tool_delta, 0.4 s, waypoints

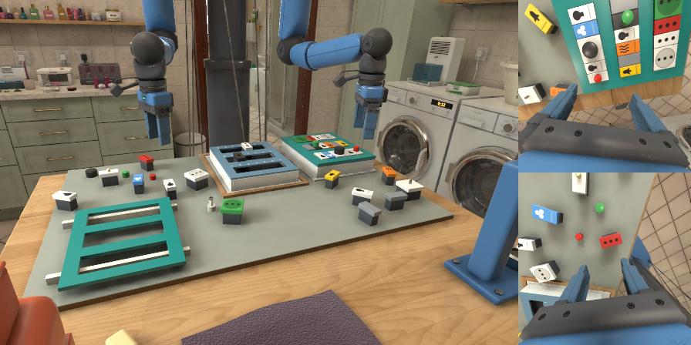R -263 282 840, 1 100 1, -66 0 75, 58. L 297 262 885, 0 100 0, 3 0 100, 94. Base. Camera 386, 1 41 91, 100 -2 0

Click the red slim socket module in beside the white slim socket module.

R540519523500502492500 L499499500 B500500500
